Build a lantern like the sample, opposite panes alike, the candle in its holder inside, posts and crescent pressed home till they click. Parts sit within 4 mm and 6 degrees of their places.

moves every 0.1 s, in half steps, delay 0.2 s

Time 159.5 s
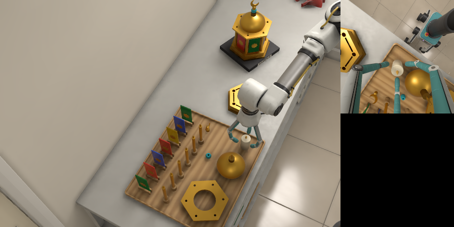C557 R543842439500600500460500408054t500466699i529517700m471517700e618738483

Rt500505500i495497500m505497500
Rt500505500i495497500m505497500
Rt500505500i495497500m505497500
Rt500505500i495497500m505497500
Rt500505500i495497500m501500500
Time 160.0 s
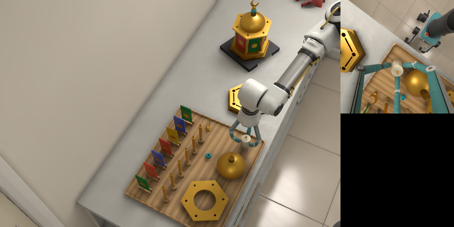C557 R543842439500600500460500408038t500474699i521512700m478512700e618738483

Rt500503499i495497498m505497498
Rt500509497i487493495m513493495
Rt500515495i480489492m521488492
Rt500516495i479488492m522488492
hold
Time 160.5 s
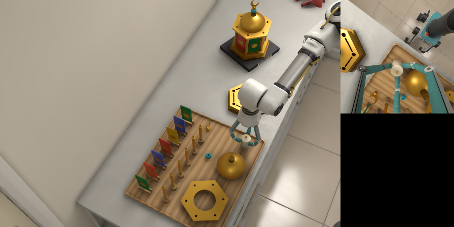C557 R543842439500600500460500408031t500478699i518511699m481511699e618738483

R501496498
R501492498
R501482498
R503470499
R503458511
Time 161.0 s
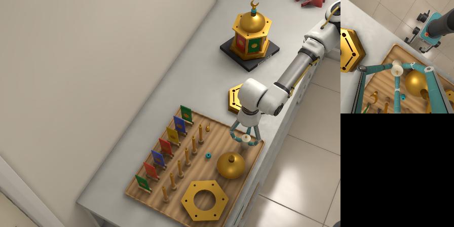C557 R543842439500600500460500408030t500478699i518511699m481511699e618738483

R506450528
R509446556
R513448581
R516452605
R520458620501500498500e561466504
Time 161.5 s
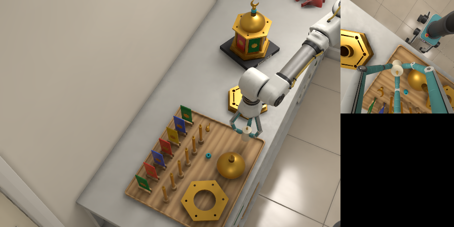C557 R544833445500600500460500408030t500478699i518511699m481511699e622734484

R521462627
R521466630
R521472632
R521480630
R518494615
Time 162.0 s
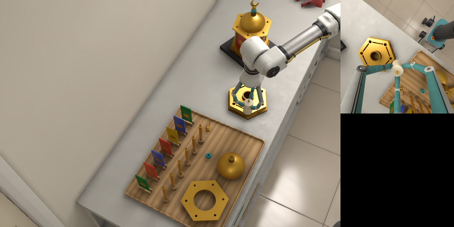C557 R548825474500600500460500408030t500478699i518511699m481511699e636727485

R515510590
R510522555
R504526527
R503520508
R501512498
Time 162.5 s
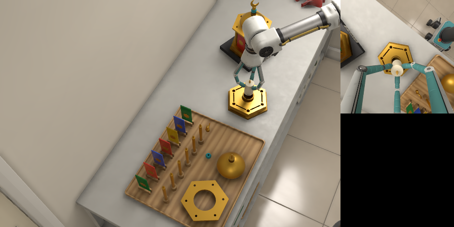C557 R551827492501600499460500408030t500478699i518511699m481511699e639727485

R502506496
hold
hold
hold
Ri480487492
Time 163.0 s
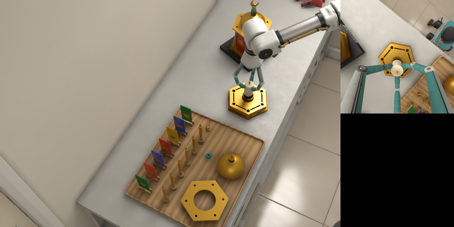C557 R551829493500600500460500408030t500478699i518511699m481511699e638728485

hold
hold
R502502496499500502500
R505506496
R506510496
R504510497
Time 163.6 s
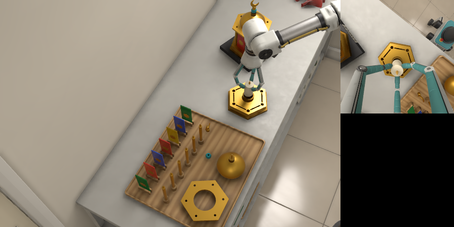C557 R551830493500600500460500408030t500478699i518511699m482511699e638728485

R501508498
R499508497
R502508496
R502508496
hold
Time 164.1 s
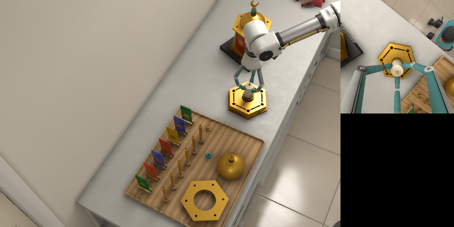C557 R551832493500600499460499408030t500478699i518511699m482511699e639729485

hold
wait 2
R502504496
R502512496
R502524496
R499528497e488502501
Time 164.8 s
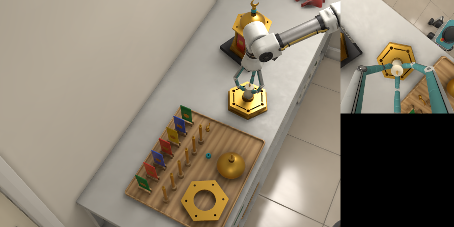C557 R552834493500600499460499408030t500478699i518511699m482511699e638729485

R501526498
R499516497
R502510496
R502504496i479487491m520487492
hold
